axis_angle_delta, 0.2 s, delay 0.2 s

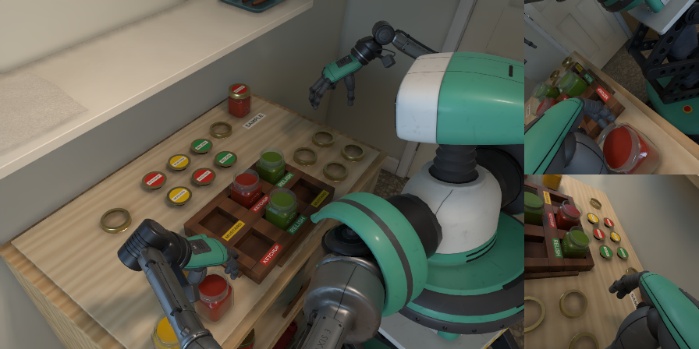R 549 -156 187, 0 1 -100, 42 91 1, 89, tips 15 -6 125, 24 99 126, 6 99 126, -10 40 66, -22 39 59. L 269 387 107, 0 0 -100, -8 100 0, 73, tips 15 -3 125, 24 -93 126, 6 -90 125, -10 -40 66, -22 -40 59. Base. Camera -123 565 812, 59 -43 -69, -56 -83 4

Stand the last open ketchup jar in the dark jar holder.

right position: 0.0 0.0 0.0; thumb: 0.0 0.0 0.0; index: 0.0 0.0 0.0; middle: 0.0 0.0 0.0; little: 0.0 0.0 0.0
left position: 0.0 0.0 -0.2; rotation: 0.54 -0.82 -0.17 0.1; gripper: 4.5; thumb: 0.0 -1.8 -0.1; index: 0.0 1.4 -0.1; middle: 0.0 1.3 -0.1; ring: 0.0 0.0 0.0; little: 0.0 0.0 0.0
base: 0.0 0.0 0.0
